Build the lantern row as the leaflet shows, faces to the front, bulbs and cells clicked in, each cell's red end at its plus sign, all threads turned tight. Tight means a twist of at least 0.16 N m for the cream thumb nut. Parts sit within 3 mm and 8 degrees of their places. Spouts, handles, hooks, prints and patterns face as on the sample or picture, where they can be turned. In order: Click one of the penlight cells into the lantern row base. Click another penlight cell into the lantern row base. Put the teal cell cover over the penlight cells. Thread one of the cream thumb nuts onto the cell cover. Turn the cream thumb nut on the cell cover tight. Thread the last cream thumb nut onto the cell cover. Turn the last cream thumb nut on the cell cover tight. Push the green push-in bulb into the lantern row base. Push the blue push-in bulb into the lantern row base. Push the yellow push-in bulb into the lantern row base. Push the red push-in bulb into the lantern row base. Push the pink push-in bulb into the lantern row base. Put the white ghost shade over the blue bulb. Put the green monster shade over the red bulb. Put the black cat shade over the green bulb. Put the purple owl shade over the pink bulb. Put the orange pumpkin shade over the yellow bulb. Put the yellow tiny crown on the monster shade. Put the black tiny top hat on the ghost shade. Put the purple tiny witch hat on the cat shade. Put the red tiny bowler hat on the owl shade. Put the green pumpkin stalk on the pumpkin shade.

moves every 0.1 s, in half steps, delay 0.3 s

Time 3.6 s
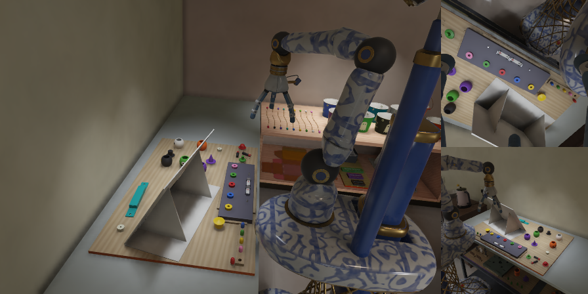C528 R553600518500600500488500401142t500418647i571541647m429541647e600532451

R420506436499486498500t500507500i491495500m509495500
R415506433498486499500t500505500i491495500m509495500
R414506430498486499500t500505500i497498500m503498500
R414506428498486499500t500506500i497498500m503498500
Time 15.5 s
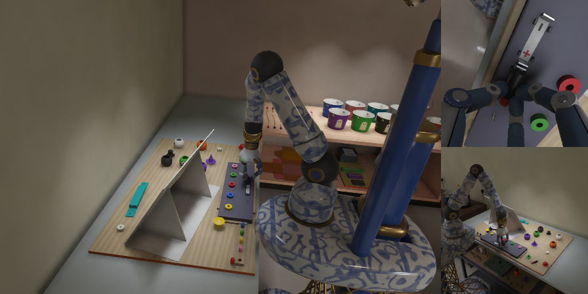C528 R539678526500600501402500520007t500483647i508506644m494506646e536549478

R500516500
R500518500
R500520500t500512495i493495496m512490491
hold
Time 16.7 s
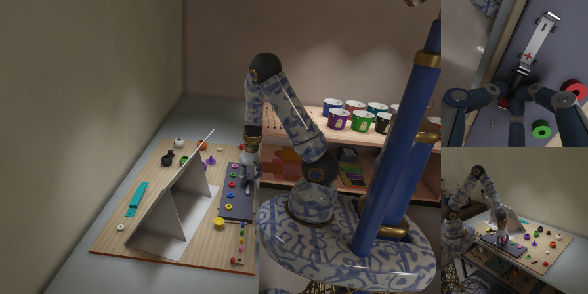C528 R539681526500600501402500520007t500483646i508506644m496507646e535550479

R500492500i502501499m499501499
R500492500i502501501m497501500
R500494500i504502502m492502501
Rt500501500i504502502m491502501
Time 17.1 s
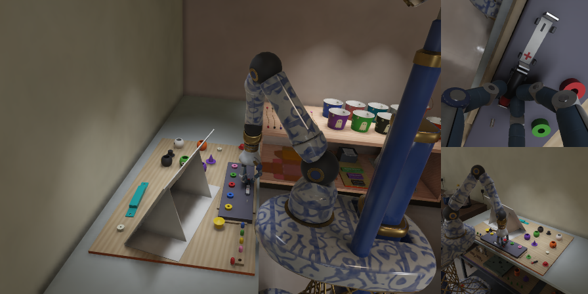C528 R539680526500600501402500519011t500481646i509506643m494508645e536550479

Rt500501501i504502502m493501501
Ri503501502
R500498500
R502482501500502500500
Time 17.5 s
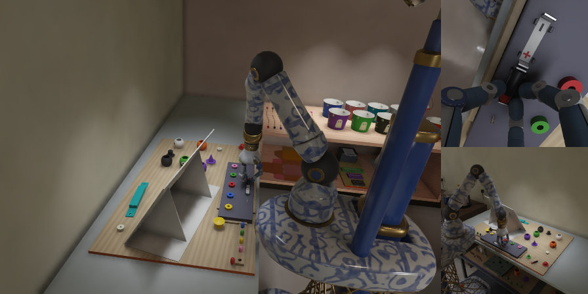C528 R539679526500600501402500519017t500480646i513508645m488509646e536549478

R501468504500506500500t500498500i503502500m497501500e500490477
R501468525500520500500t500494500i506504500m494503500
R503476549500538500500i506503500
R507486564500552500500
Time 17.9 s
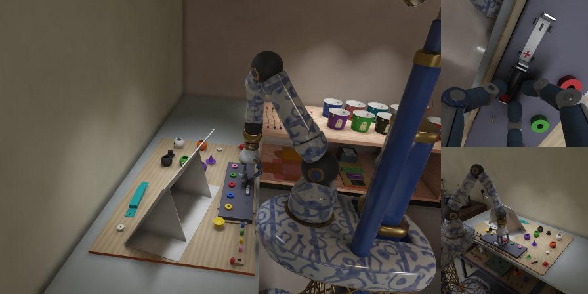C528 R539676526500600501402500521021t500481647i516509647m484509646e536548476

R509496573501558498500
R507500577501560498500
R507500577500560500500
R508500575500560500500
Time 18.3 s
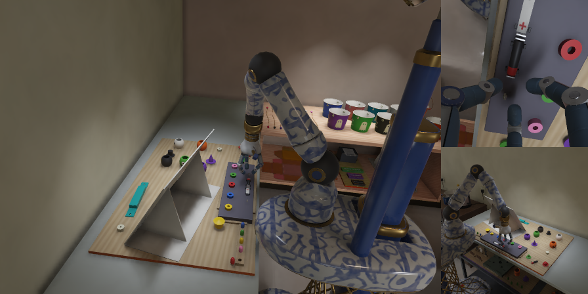C528 R540671537500600501413500549033t500475647i522512647m479512646e532553480

R508500575502560501500e480550542
R507502577502560501500
R507502577502560501500
R508500575502560501500
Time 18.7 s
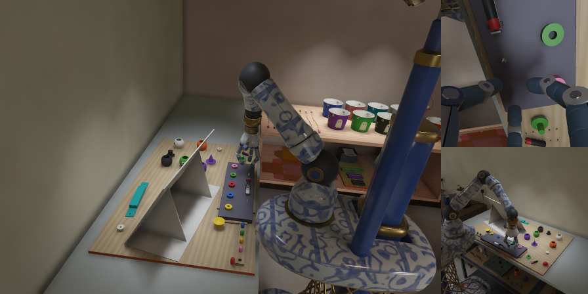C528 R541671553501600500443501582034t500475647i522512647m479512646e527563489

R508500575502560501500
R507500577502562501500
R507500577502562501500
R509500577502560501500
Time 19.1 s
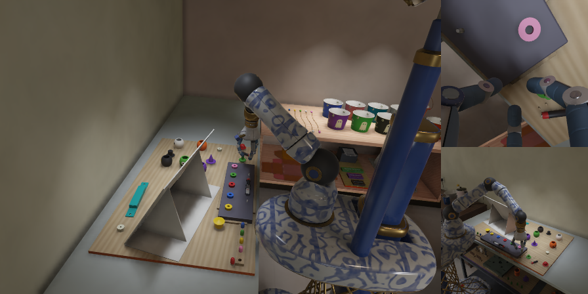C528 R543672570501600500485501599034t500475647i522512647m479512646e526575500

R510500576502560501500e527558551
R506502566502554501500
R505506555502544501500
R505516535502528501500
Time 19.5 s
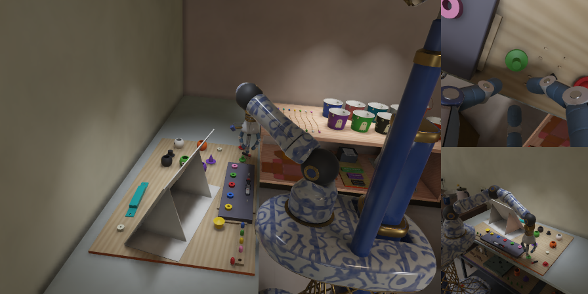C528 R544672585501600499525500597034t500475647i522512647m478512646e530584509

R504522516502512501500
R499516504502504501500
hold
hold
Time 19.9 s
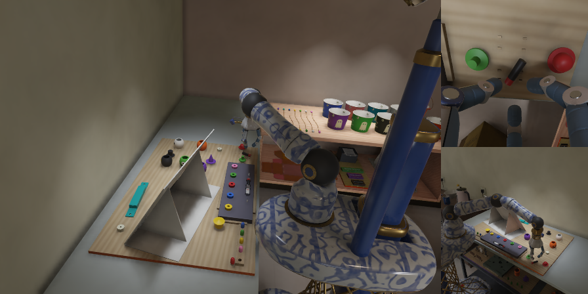C528 R545674596501600499556500583034t500475647i522512647m478512646e536595518

hold
hold
R501516502
R501532502
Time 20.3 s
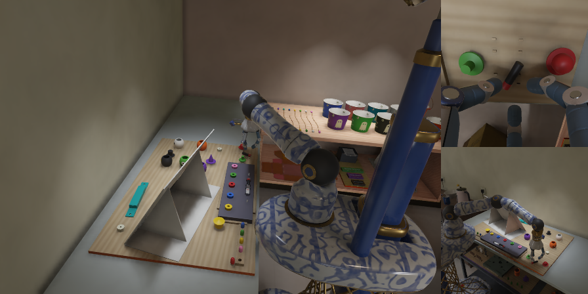C528 R545676597501600500557500582034t500475647i522512647m478512646e536595518

R502540501502498501500
R501540498
R500530500
R499518502
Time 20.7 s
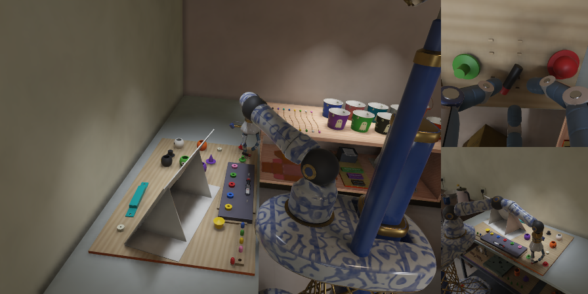C528 R545681597501600500556500583034t500475647i522512647m478512646e536598518

R500508500
hold
hold
Rt500503500i497499500m502499500
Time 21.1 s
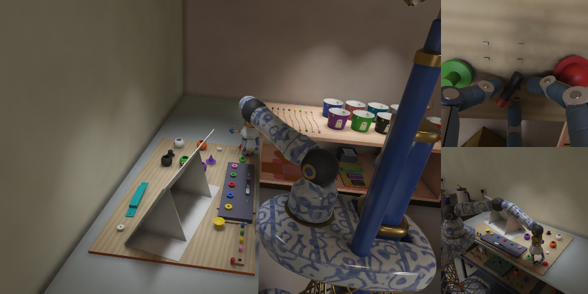C528 R545686597501600500556499583034t500475647i522512647m478512646e536600519

Rt500505500i495498500m504498500
Rt500505500i495498500m504498500
Rt500505500i495497500m504497500
Rt500505500i495497500m504497500
Rt500500499i495497500m504497500
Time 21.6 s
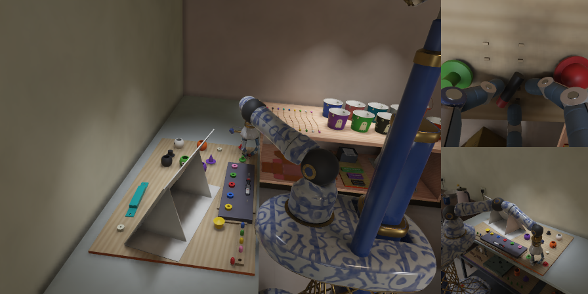C528 R545686597501600500556499583028t500479647i519511647m481511647e536600519

Rt500499499i495497500m504498500
Ri495497500m505498500
Ri495497500m505498500
Ri495497499m506497499
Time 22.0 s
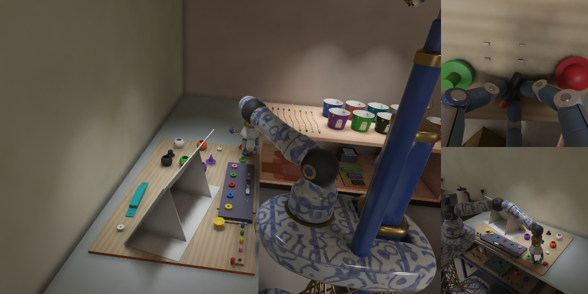C528 R545686597501600500556499583019t500480647i513508647m485508647e536600519

Ri494496499m507497499
Rt500502499i496497497m505498497
Rt500507497i491495494m510495494
Rt500511496i486492491m515492491
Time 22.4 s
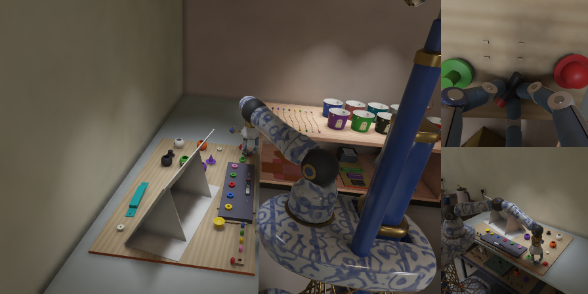C528 R546686597501600501556499583015t500479647i509506648m487507648e536600519

Rt500510496i485491491m517492491
hold
Ri485491490
hold
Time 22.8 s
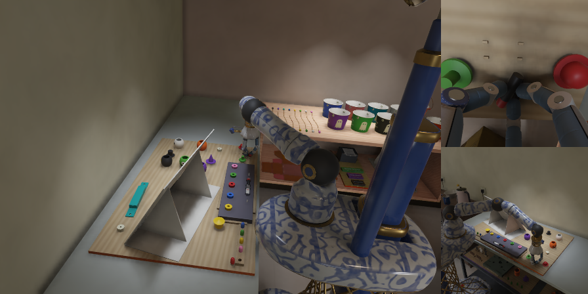C528 R546686597501600501556499583013t500482646i509506647m486507648e536600519

hold
R498482499
R497460497499498502500
R497438482499488502500i490492493m511494493e486458477
R496432463500476500500t500506498i493494496m506496496
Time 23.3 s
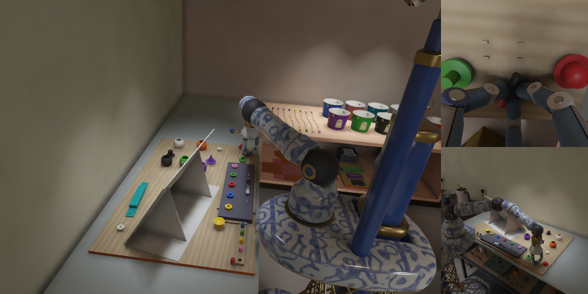C528 R546686597501600501556499583013t500482645i509506647m487507648e536599519

R491448435500458500500i492494495m507495495
R491472412500442500500t500508497i491493494m509495495
R490490402498434499500t500509496i489492493m510494494
R488498401498434499500t500510495i489492492m511494493e471440434
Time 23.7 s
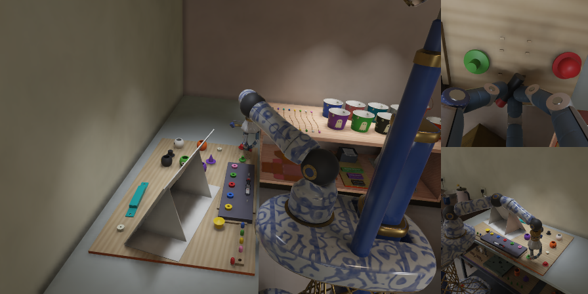C528 R545674593500600501548499588006t500482646i505505645m493505645e533591514

R488500401498434499500i488492492
R488498401499434498500
R490500402499434498500m511493493
R490500402498432499500
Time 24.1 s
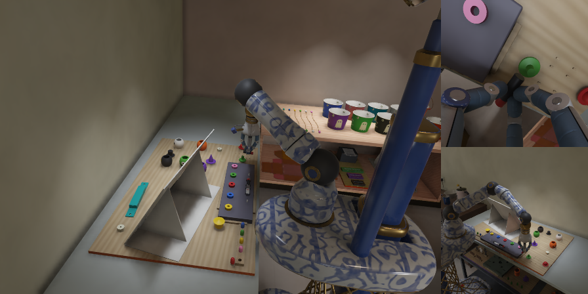C528 R543671571499600501499499600006t500482646i505505645m493504645e526572496

R490500402498432499500
R488500401498434499500e518448443
R488500401498434499500e523450442
R490500402498434499500e530452446
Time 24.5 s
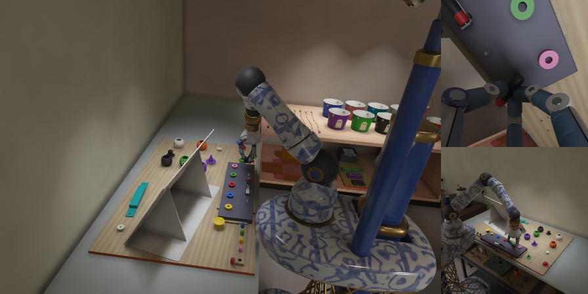C528 R541671550499600501451498587006t500482646i505505645m493504645e528558483

R490498402498434499500e535454450
R490498404498436499500e536458452
R490502416498442499500
R492506431498452499500
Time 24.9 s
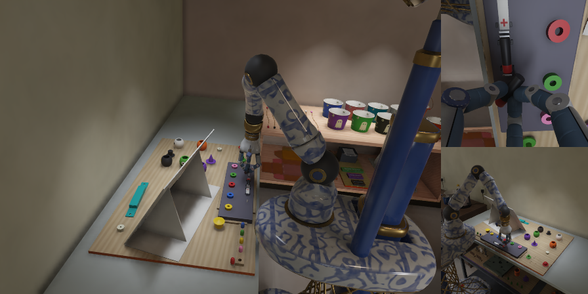C528 R539671531499600501419499558006t500482646i505505645m493504645e533550474

R496514455498470499500t500508497i491493494m509495495
R498524479500486500500t500506498i493494495m507496496
R499518496
R500506500t500507497
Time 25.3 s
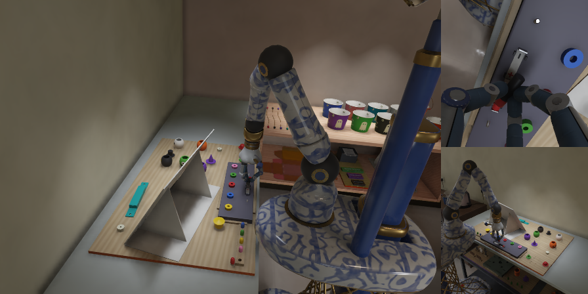C528 R537671513499600500402499519006t500482646i505505645m493504645e540542466

hold
hold
R499504498506494500500
R498510493511488497500
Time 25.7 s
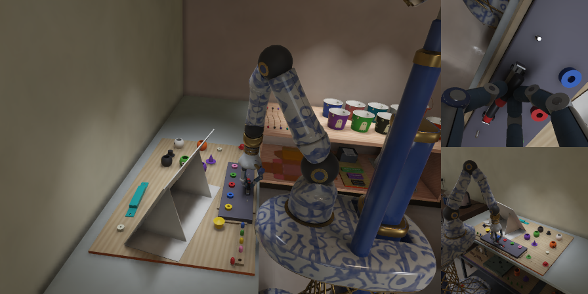C528 R536675510499600500401499512006t500482646i505505645m493504645e540543467

R498514493509492496500
R499516498
R500514500
R502514501
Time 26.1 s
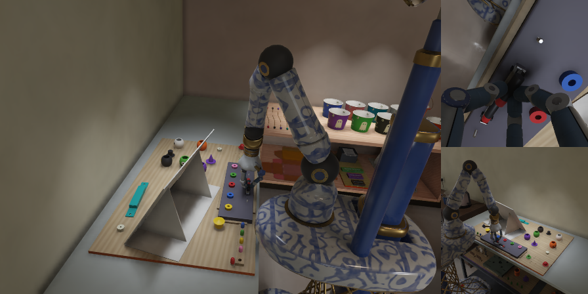C528 R536676510500600505400500507006t500482646i505505645m493504645e539543466

R500514500
R500514500
R500516500t500504499i495495498m504497498
R500518500i495495497
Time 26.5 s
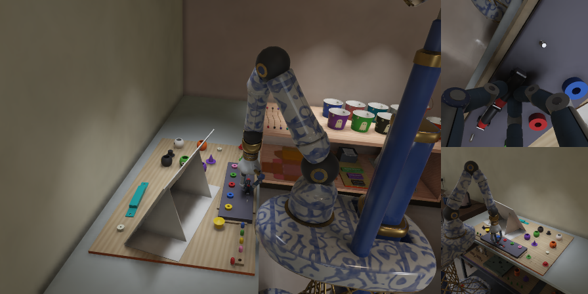C528 R536679510501600506400500507006t500482646i505505645m493505645e538544469

R500514500
Rt500505498m505497497
R500512500t500506498i494494497m506496497
Rt500507497i493493495m507495496
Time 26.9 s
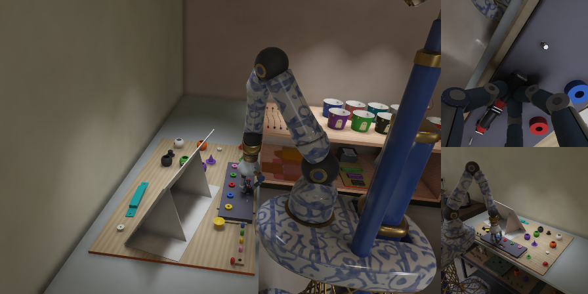C528 R536681510501600506400500507006t500482646i505505645m493505645e537545470

Rt500508497i492492495m508495495
R500506500i491492494m509494495
R500500500t500507498i493494496m507495496
R500500500t500502500i497498499m503498499
R500500500t500499500i500500499m499500500
R500498500t500498500i501500500m499501500
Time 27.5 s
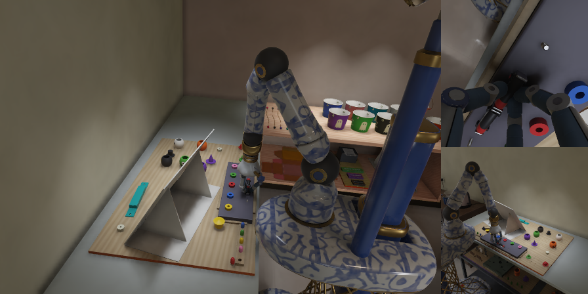C528 R536681510501600506400500507006t500482645i504505645m493505645e538545470

R500496500t500498499i502501499m498501499
R500492500
R500490500t500499500i503501500m498501500
Ri508503501m495503501
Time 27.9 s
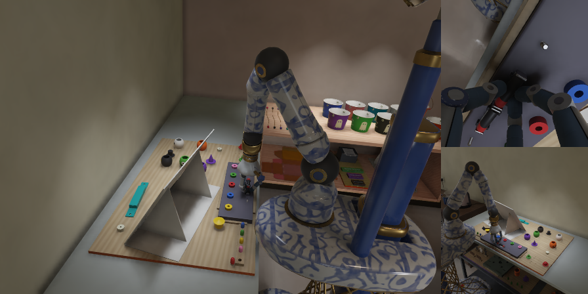C528 R536680510501600506400500507010t500480646i506506645m491506645e538545469

Rt500501501i508503502m494503502
Rt500502501
Ri504501501
R500496500
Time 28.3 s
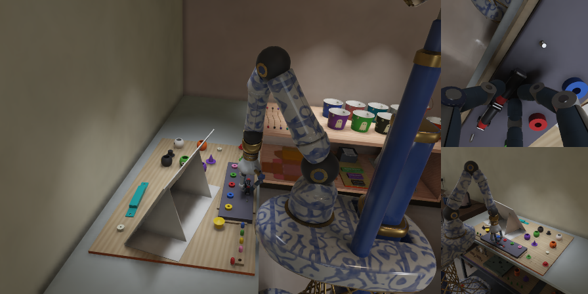C528 R536679510501600506400500507018t500479646i512509646m487508645e538544468

R500484500498500501500
R500470500493500502500
R499466502493500502500m499500500e510488478
R499470502494500500500
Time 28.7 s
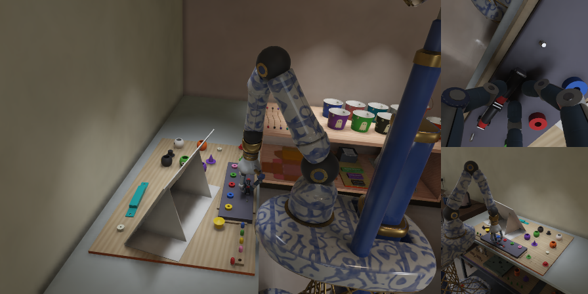C528 R536677509500600505400500507021t500481647i516510647m485509646e539543467

R500482500
hold
hold
hold
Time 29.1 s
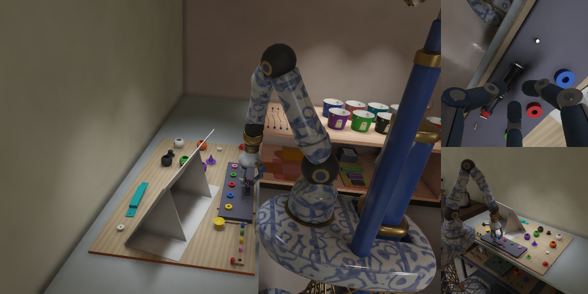C528 R536672510499600501400499507021t500481647i516510647m484509646e541541464

B500496500
B500487500
B499475499
B499469499
B500472499
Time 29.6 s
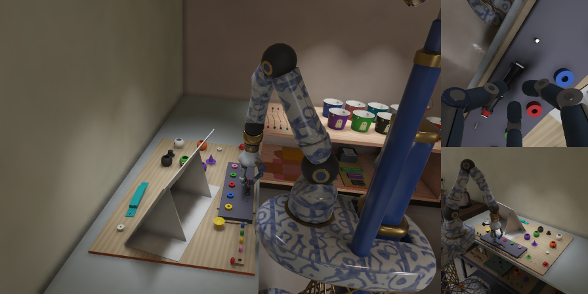C528 R536671510500600501400500507022t500481647i516510647m484509646e542541466

B500483499
hold
hold
hold
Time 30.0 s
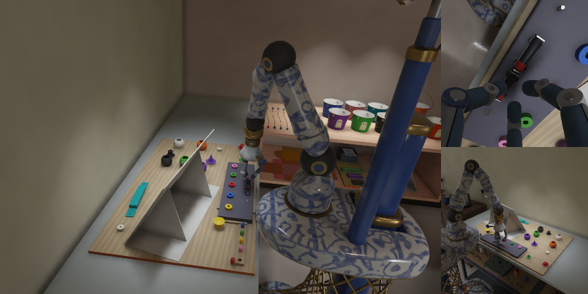C528 R538671523500600501400499508022t500481647i516510647m484509646e543541477

hold
hold
hold
R495484503
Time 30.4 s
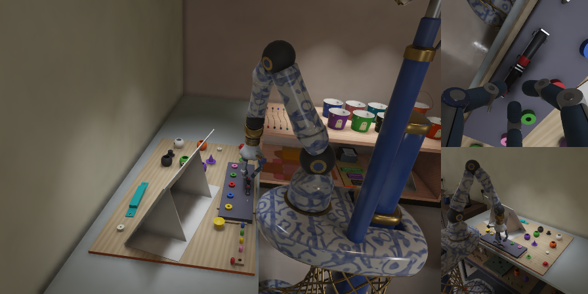C528 R538671523500600501400500508022t500481647i516510647m484509646e543541477

R487470509t500497500i503501500m497502500
R464474525t500492500i508504500m493505500
R436488544t500487500i512507500m488507500
R418496556t500486500i513507500m487507500
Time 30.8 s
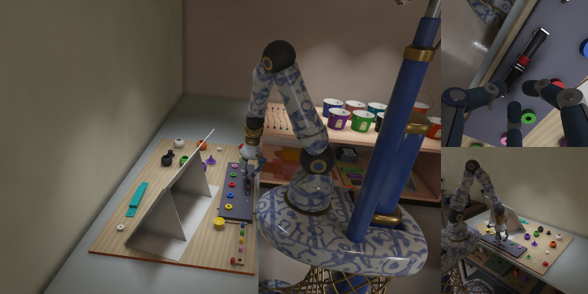C528 R537669523499600501400499508022t500481647i516510647m484509646e545540475

R415498559i509505500m491505500
R415496559e445544520
R410496560e447548520
R408496559e454548524
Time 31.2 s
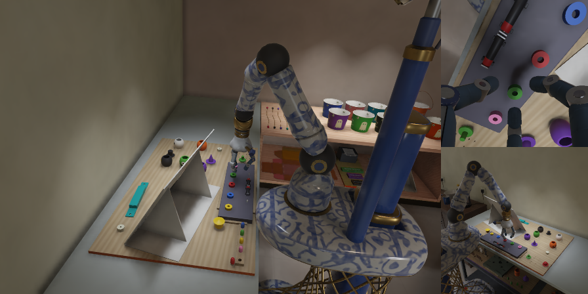C528 R523666533500600501400500508050t500466647i529516647m471516646e535546477

R409494558e458550530
R409492558e462550531
R408492553e464554531
R404492537e468554526
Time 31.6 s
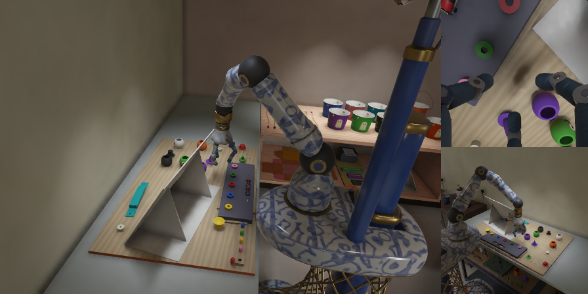C528 R506666544501600501400500507056t500464647i532518647m469518646e526555481

R399494519e470552519
R398498492501498502500e470546504
R403504467e472536488
R412508442e474526474
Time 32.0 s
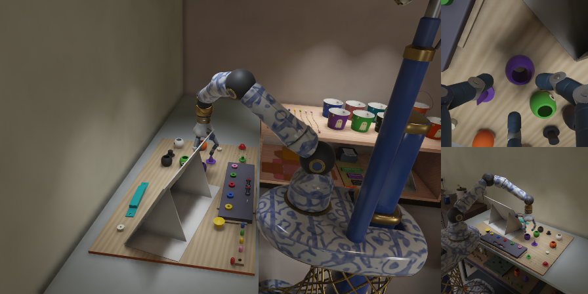C528 R483664555501600501400501507057t500464647i532518647m469518646e516570488

R420510430e477520464
R428510424e478516459
R433510419e480516459
R434510417e482518460
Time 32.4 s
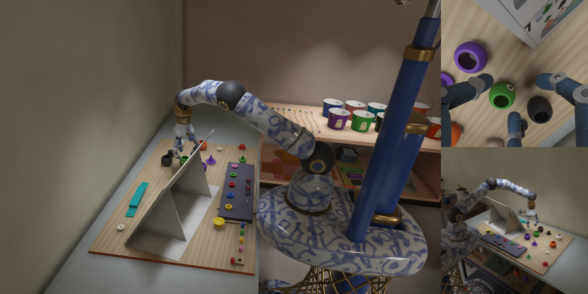C528 R463665546500600501400500506057t500464647i532518647m468518646e510576483

R436512418e482522462
R435512420e481528465
R433512419
R434512417
